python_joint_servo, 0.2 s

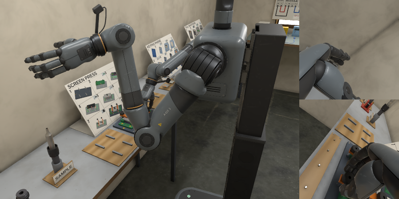R joints 29 70 -64 127 66 -38 -17, 412 -123 864, 0 -1 -100, 25 97 -1, 27, tips 17 25 123, 25 68 124, 6 69 125, -13 40 66. L joints 25 19 14 140 -23 -98 108, 483 432 1347, 98 6 -17, 9 -98 16, 96, tips 17 13 122, 29 -106 123, 6 -107 125, -18 -107 121. Torso joints 731. Base. Camera -34 919 1545, 34 -81 -48, -93 -37 -3
right.servo_j([0.504, 1.225, -1.109, 2.209, 1.149, -0.665, -0.303])
right.gripper.move(0.027)
right.move_thumb(0.017, 0.025, 0.123)
right.move_index(0.025, 0.068, 0.124)
right.move_middle(0.006, 0.069, 0.125)
right.move_ring(-0.013, 0.040, 0.066)
left.servo_j([0.436, 0.329, 0.251, 2.447, -0.400, -1.717, 1.878])
left.gripper.move(0.096)
left.move_thumb(0.017, 0.013, 0.122)
left.move_index(0.029, -0.106, 0.123)
left.move_middle(0.006, -0.107, 0.125)
left.move_ring(-0.018, -0.107, 0.121)
torso.move(0.731)
base.move(0.000, 0.000, 0.000)

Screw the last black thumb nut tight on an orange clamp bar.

right.servo_j([0.659, 1.167, -1.124, 2.083, 1.601, -0.847, -0.903])
right.move_thumb(0.017, 0.026, 0.123)
left.servo_j([0.439, 0.331, 0.252, 2.446, -0.398, -1.719, 1.877])
base.move(0.000, 0.000, -0.001)
